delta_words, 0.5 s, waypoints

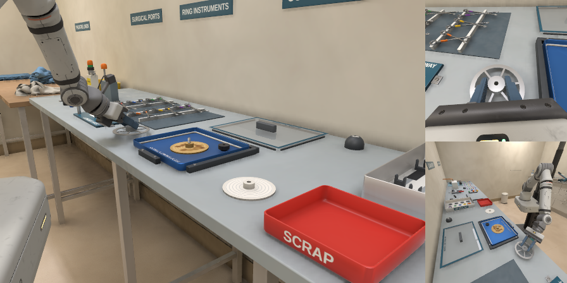R -274 255 1052, 48 59 64, 80 0 -60, 36. Camera 294, 0 29 96, 100 1 0

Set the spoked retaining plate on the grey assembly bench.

R left 2 down 18 ccw 1 open 12
